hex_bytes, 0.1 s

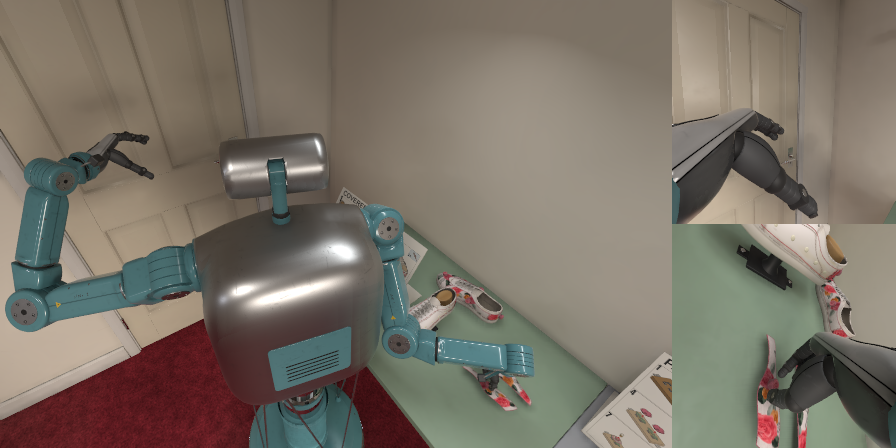R 465 1007 480, 13 96 -25, 2 25 97, 12, tips 15 28 124, 15 65 126, 7 43 74. L -482 475 806, 62 59 53, 33 41 -85, 96, tips 15 12 123, 21 -106 124, 4 -106 125. Base. Camera 1038, 1 65 76, 100 -2 0

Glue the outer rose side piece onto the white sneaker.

800800800800800800E08800800800800800800800800800800800800800800800000800800800800800800800800800800800800
